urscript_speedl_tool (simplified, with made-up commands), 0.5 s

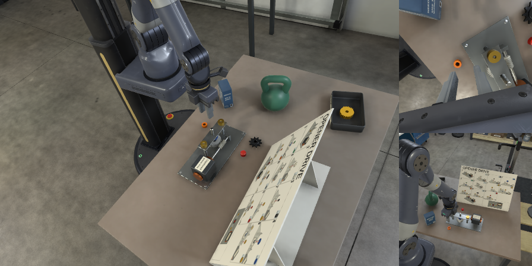R -96 712 663, 0 100 -1, 66 -1 -75, 32. Base. Camera 1541, -13 77 62, 99 17 0

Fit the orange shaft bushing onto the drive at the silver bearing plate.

speedl(in_tool([-0.007, -0.041, 0.093, 0.01, 0.00, -0.64]), a=5)
rq_move(180)
set_base([0.000, 0.000, 0.000])
